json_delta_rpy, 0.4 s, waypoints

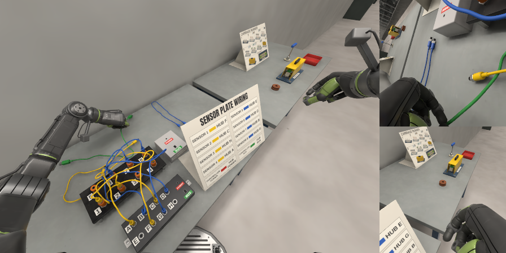R 466 -356 342, 30 36 -88, 77 -64 0, 11, tips 18 29 107, 17 66 108, 7 44 74, -10 40 66, -21 39 59. L 594 345 64, 39 9 -91, -22 98 0, 0, tips 18 -36 106, 20 -49 107, 7 -44 63, -10 -41 57, -22 -41 52. Base. Head 0 48. Camera 101 0 619, 67 0 -74, 0 -100 0

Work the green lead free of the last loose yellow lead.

{"right": {"position": {"x": 0.9, "y": -0.4, "z": -0.5}, "grip": 0.12, "thumb": {"thumb_x": 0.0, "thumb_y": -0.1, "thumb_z": 0.0}, "index": {"index_x": 0.5, "index_y": 0.4, "index_z": -0.3}, "middle": {"middle_x": 0.0, "middle_y": 0.1, "middle_z": 0.2}, "ring": {"ring_x": 0.0, "ring_y": 0.0, "ring_z": -0.5}, "little": {"little_x": 0.2, "little_y": -0.1, "little_z": 0.0}}, "left": {"position": {"x": -1.8, "y": 2.8, "z": 87.8}, "rotation": {"roll": -1.6, "pitch": 1.0, "yaw": 7.2}, "thumb": {"thumb_x": 1.0, "thumb_y": -4.1, "thumb_z": -0.9}, "index": {"index_x": 0.9, "index_y": 3.0, "index_z": -1.9}, "middle": {"middle_x": 0.0, "middle_y": -0.1, "middle_z": 1.9}, "ring": {"ring_x": -0.6, "ring_y": -1.1, "ring_z": 0.6}, "little": {"little_x": -0.1, "little_y": -0.2, "little_z": 0.9}}, "base": {"forward": -0.1, "left": 0.0, "turn_left": 0.0}, "head": {"pan": -0.1, "tilt": -0.1}}
